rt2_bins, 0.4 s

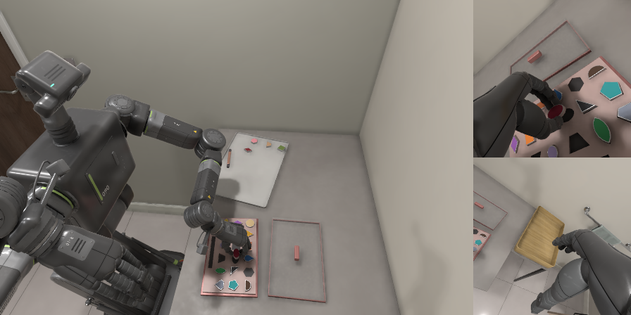R 313 -341 497, 0 0 -100, 100 0 0, 96, tips 15 -12 123, 21 106 124, 4 106 125, -13 107 122, -28 104 102. L 447 -26 51, 0 0 -100, -99 -15 0, 17, tips 15 -30 124, 23 -62 125, 7 -62 125, -10 -42 56, -22 -42 51. Base. Camera 590 -538 1019, -17 70 -70, 98 19 -4

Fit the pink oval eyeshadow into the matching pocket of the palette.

0 128 128 128 128 128 128 0 128 128 128 128 128 128 128 128 128 128 128 128 128 128 128 127 125 121 129 128 126 248 128 128 128 128 128 128 128 128 128 128 128 128 128 128 128 128 128 128
